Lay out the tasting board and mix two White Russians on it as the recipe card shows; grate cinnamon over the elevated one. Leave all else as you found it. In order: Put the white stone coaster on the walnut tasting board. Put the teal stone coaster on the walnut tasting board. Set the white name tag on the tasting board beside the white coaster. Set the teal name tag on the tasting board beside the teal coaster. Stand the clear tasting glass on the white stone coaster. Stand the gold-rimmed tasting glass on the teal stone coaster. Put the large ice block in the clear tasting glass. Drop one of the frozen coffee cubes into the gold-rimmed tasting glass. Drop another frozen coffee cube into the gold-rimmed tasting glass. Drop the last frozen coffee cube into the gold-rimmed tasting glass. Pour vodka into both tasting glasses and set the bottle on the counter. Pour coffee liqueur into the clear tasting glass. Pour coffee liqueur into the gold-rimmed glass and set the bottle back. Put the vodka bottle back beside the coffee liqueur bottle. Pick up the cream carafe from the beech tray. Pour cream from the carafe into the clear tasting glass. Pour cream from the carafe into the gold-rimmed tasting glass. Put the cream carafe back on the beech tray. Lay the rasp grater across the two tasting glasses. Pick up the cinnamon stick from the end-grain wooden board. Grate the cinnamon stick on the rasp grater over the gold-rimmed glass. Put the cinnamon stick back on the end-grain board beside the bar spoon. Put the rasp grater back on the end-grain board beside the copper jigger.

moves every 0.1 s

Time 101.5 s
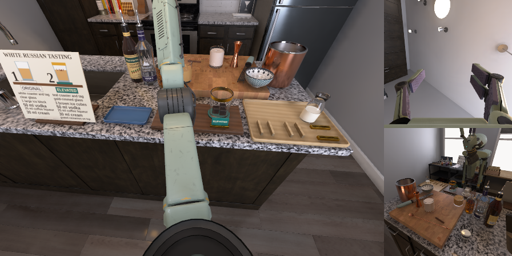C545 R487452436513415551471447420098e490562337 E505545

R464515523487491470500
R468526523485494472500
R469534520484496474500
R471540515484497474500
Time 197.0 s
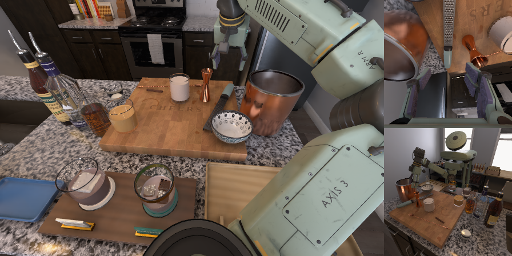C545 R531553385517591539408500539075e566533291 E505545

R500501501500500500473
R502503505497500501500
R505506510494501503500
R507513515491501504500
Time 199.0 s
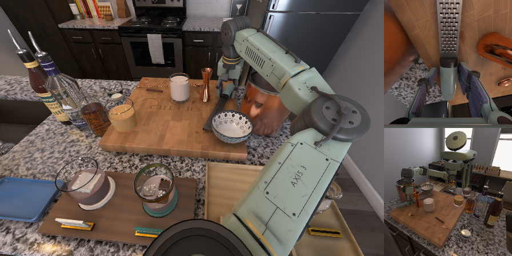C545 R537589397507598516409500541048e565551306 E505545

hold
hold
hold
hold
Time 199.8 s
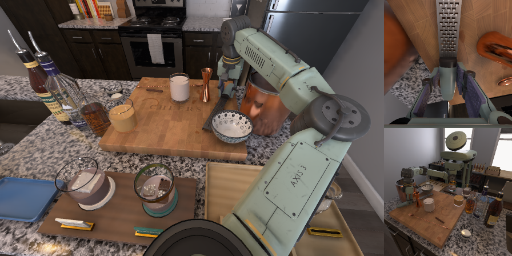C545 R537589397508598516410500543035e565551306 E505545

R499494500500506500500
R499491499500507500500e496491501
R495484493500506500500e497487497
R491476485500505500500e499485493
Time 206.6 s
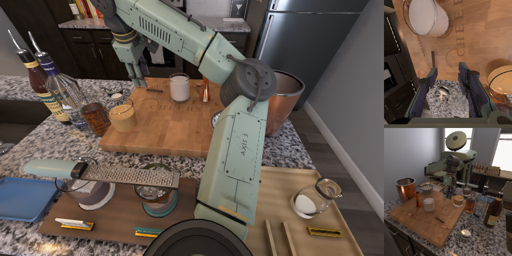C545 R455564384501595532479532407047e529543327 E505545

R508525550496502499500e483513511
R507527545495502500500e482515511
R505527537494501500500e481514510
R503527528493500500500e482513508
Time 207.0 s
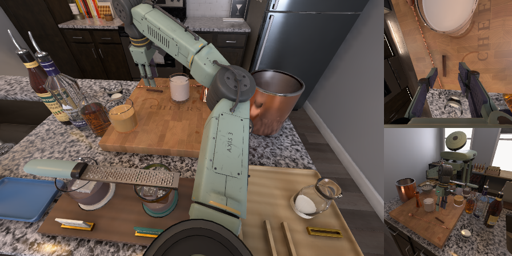C545 R458574401502597523478523405047e521548331 E505545

R502522519494500501500e486510506
R501516511496500501500
R500509506
R499504503499500500500
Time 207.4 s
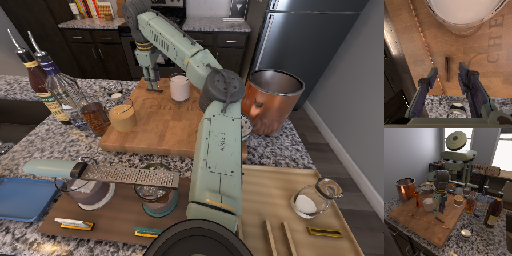C545 R459580405502598518477517404047e517551333 E505545

hold
R500501500
hold
hold
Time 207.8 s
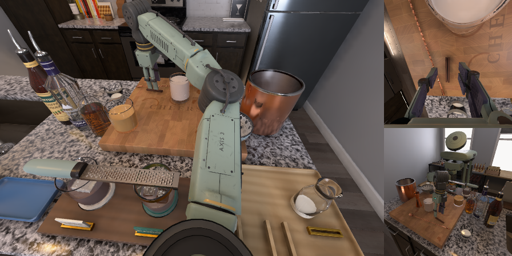C545 R459580405502599517477517404047e516551333 E505545

hold
Re502495498
Re502485495
Re502478492
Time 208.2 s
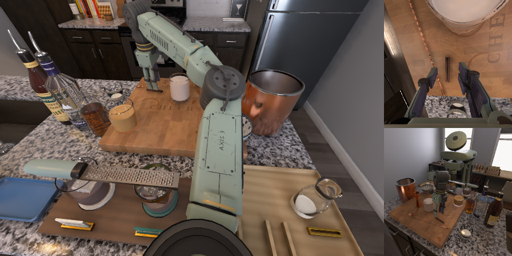C545 R459581405502599517477517404047e517549333 E505545

Re501477491
Re500477491
Re499478491
hold
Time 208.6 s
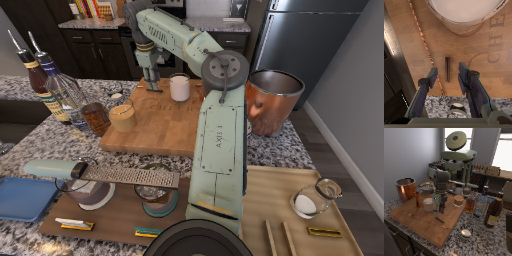C545 R459581405502599517477517404047e516540329 E505545

hold
Re500497498
hold
hold
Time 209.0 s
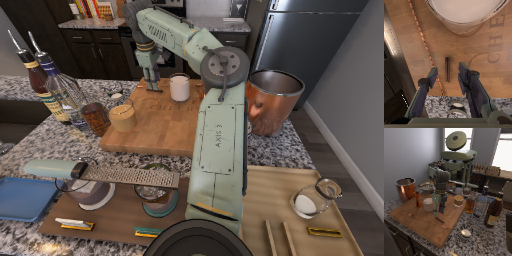C545 R459581405501599517477517404047e516538328 E505545

R500503503497500500480
R500507505494500500500
R499514506492500501500
R499518505492500501500
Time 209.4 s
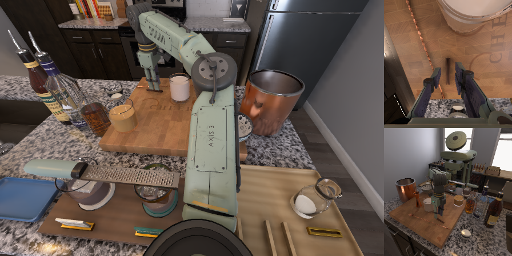C545 R459585407501600508477508403028e512541330 E505545

R499518503
R499515501498500500500
R500510501
R500506501
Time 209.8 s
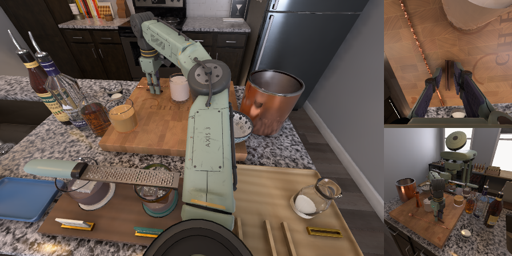C545 R458590408500600505477505403027e510545332 E505545

hold
hold
R500500500500500500474
hold
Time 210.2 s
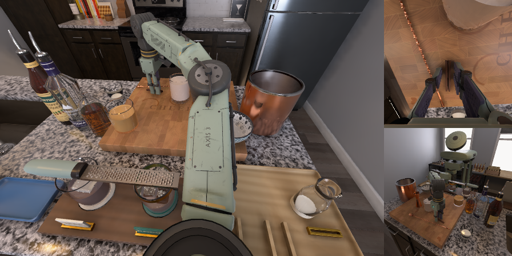C545 R458590408500600505477505403026e510546332 E505545

hold
hold
hold
hold
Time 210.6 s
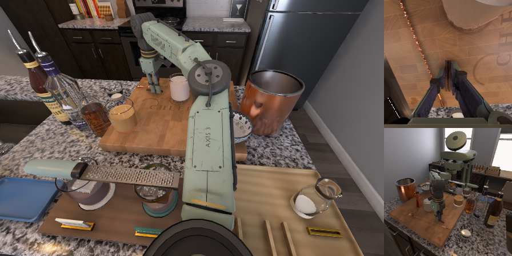C545 R458590408500600505477505403012e510546332 E505545

hold
R500497499
R500491499501500500500
R500479498502500500500
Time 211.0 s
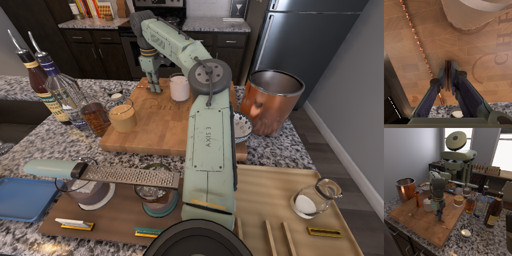C545 R458588408500600506477506403012e510545332 E505545

R500467496503500500500e498482493
R500459494504500499500e497477490
R499456493504500499500e496477489
R499454492504500500500e495478490
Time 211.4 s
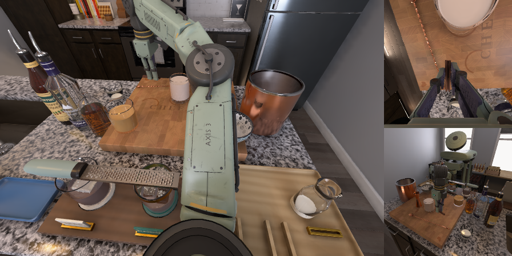C545 R458571405501599511477511403012e509537329 E505545

R499458493504500500500e494481491
R500466495
R499478497502500499500
R500491499
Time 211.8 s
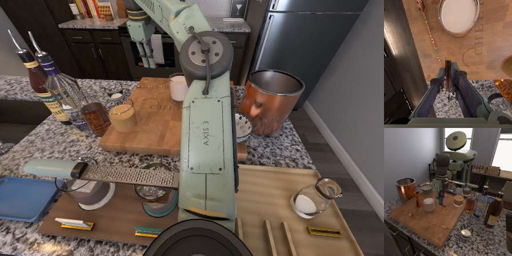C545 R458559403501599515477515404012e506530326 E505545

hold
hold
hold
B498500500
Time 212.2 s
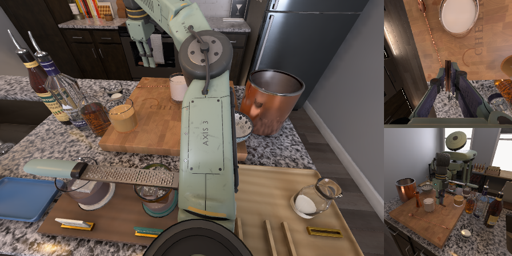C545 R458558403502599515477515404012e506530325 E505545

B491500500
B482501500
B472501500
B463501499
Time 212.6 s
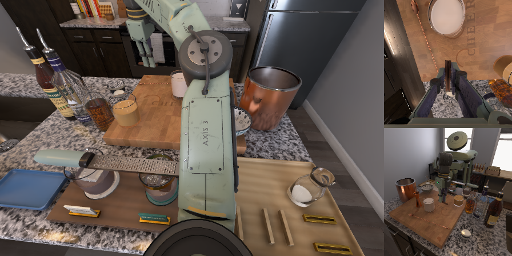C545 R458558403502599515477515404012e506530325 E505545

B454501499
B447501499
B441502500
B435502499
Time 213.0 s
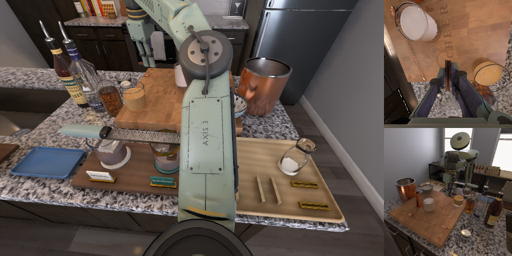C545 R458558403502599515477515404012e506530329 E505545

B433502499
B430502499
B428502499
B427502499
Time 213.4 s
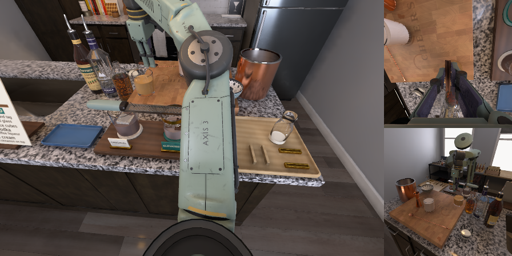C545 R458558403502599515477515404012e506530329 E505545

B429502499
B434502499
B437502499
B443501499
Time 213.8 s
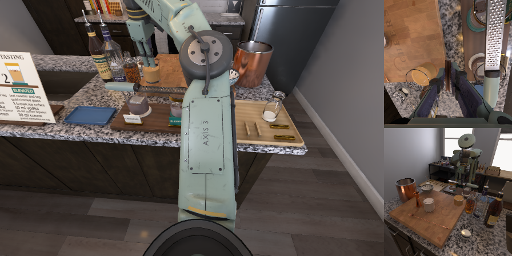C545 R458558403502599515477515404012e506530328 E505545

B449501500
B457501500
B464501500
B473501499
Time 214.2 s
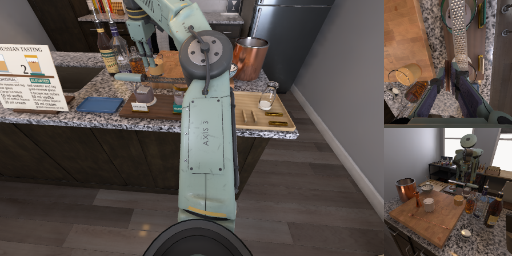C545 R458558403502599516477516404012e506530327 E505545

B482501499
hold
hold
hold
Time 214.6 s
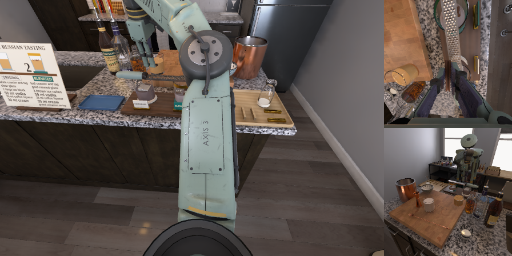C545 R458558403502599515477515404012e506530325 E505545

hold
hold
hold
hold
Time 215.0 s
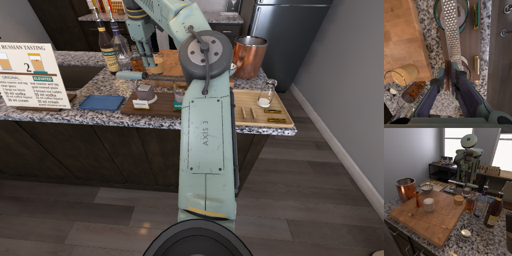C545 R458558403502599515477515404012e506530325 E505545

R504498499501499499500
R510494497502497497500e509498499
R519490494505493491500e518498497
R526487493508488485500e525498495
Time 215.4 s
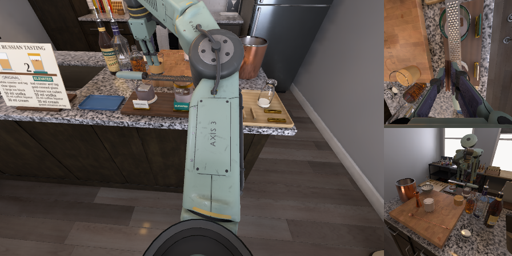C545 R462556402507598519483520403012e510530325 E505545

R528486492512483479500e530497492
R527487493514480476500e531499492
R524490494515478474500e532500491
R521491496515478474500e532504492
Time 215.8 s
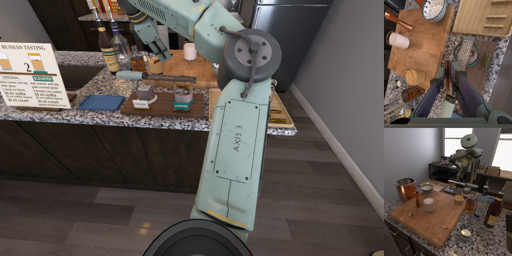C545 R473550399529586543520539410012e523529321 E505545

R519493496515479475500e532508493
R518494496515479474500e534510492
R517494496515479474500e535513492
R516494496515479475500e537511487
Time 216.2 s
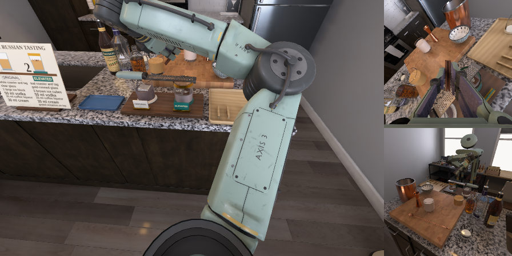C545 R481547398538560570560542432012e537533318 E505545

R516495497515479475500e540515485
R516496497515478475500e542522484
R516497496516478474500e545528481
R516498496516479475500e547533477
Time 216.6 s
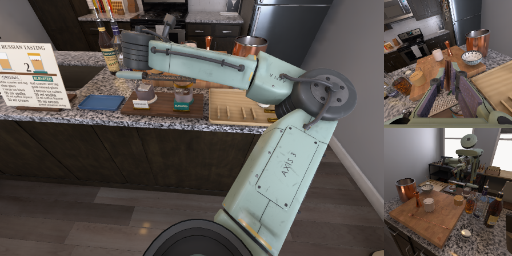C545 R489545396526524593592522468012e555541311 E505545

R517501495515480476500e546529469
R517505495513482479500
R513508495509488486500
R508508497504494494500
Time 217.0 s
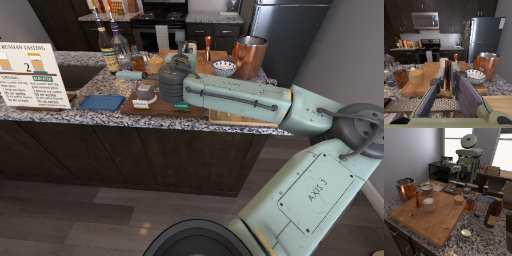C545 R494547394509504600600501491012e571550298 E505545

R504505499501498498500
R502502500
hold
R500501500500500500500
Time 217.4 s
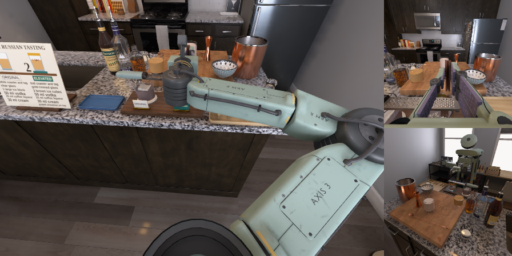C545 R495548393508504600600500492012e573551296 E505545

hold
hold
R500506501
R500513501
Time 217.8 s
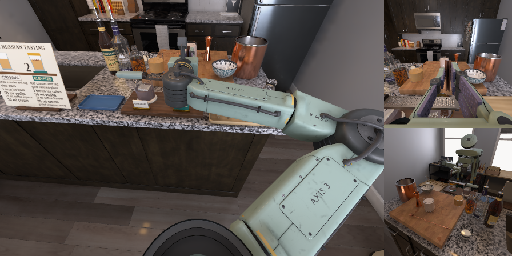C545 R495550394508504600600500492012e573552296 E505545

R499521501
R499524501
R499520501
R500514500
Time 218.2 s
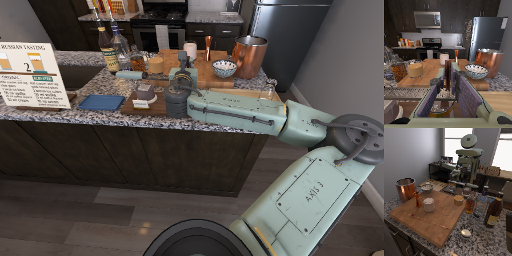C545 R495558394508504600600500492012e573557298 E505545

R500508500
R500505500
hold
hold
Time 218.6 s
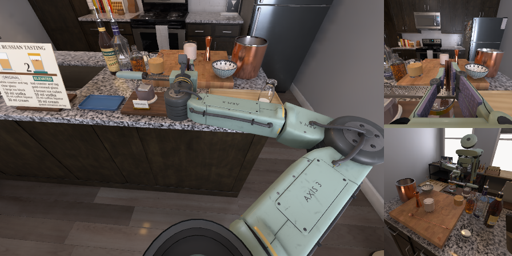C545 R495559394508503600600500492012e574558298 E505545

hold
R499503501
R497503501
R495503501
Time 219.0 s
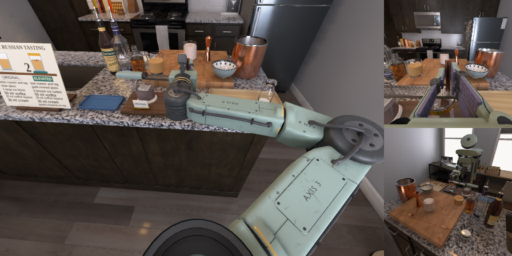C545 R494559394508503600600500492012e573558298 E505545

R493503501
R493503501
R493503501
R493503501
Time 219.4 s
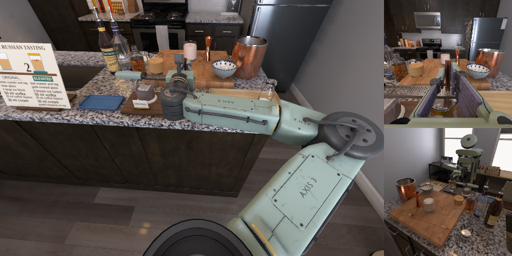C545 R492559394508503600600500492012e572558301 E505545

R492503501
R492503501
R493503501
R493503501
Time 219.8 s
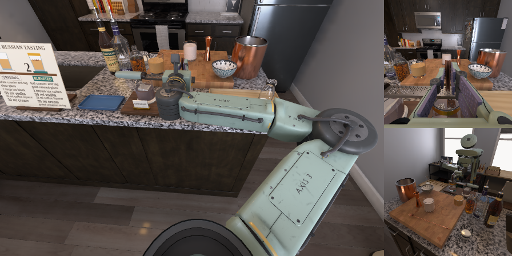C545 R490559394508503600600500492012e570557303 E505545

R492503501
R492503501
R492503501
R493503501
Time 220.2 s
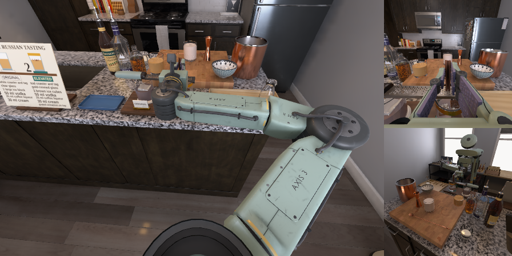C545 R487559395508503600600500492012e568557305 E505545

R493503501
R492503501
R492503501
R493502501
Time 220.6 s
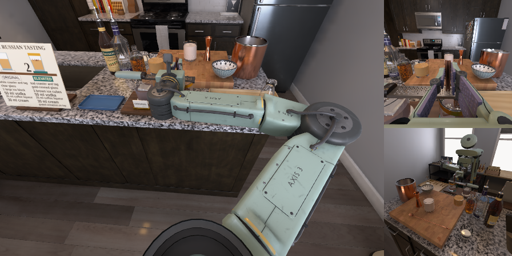C545 R484559395509503600600500491012e566556307 E505545

R494499501
R500497500
R522497498
R542499496
